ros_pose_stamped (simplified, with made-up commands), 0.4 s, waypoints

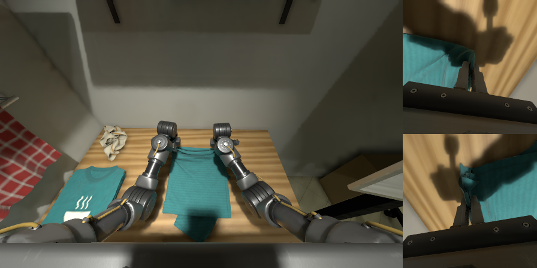R 578 -93 76, 16 0 -99, -99 0 -16, 7. L 588 157 77, 16 0 -99, 99 -1 16, 8. Base. Head 0 49. Camera 128 0 734, 66 0 -75, 0 -100 0
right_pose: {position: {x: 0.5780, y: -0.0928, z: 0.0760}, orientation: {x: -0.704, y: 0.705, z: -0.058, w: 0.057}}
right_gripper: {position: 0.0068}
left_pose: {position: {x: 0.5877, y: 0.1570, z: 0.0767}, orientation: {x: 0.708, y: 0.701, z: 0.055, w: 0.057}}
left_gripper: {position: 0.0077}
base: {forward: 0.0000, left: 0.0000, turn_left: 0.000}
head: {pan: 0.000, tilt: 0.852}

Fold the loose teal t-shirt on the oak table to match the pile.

right_pose: {position: {x: 0.6066, y: -0.0934, z: 0.0356}, orientation: {x: -0.705, y: 0.709, z: -0.014, w: 0.013}}
right_gripper: {position: 0.0044}
left_pose: {position: {x: 0.6193, y: 0.1566, z: 0.0357}, orientation: {x: 0.710, y: 0.704, z: 0.015, w: 0.012}}
left_gripper: {position: 0.0071}
base: {forward: 0.0002, left: 0.0000, turn_left: 0.001}
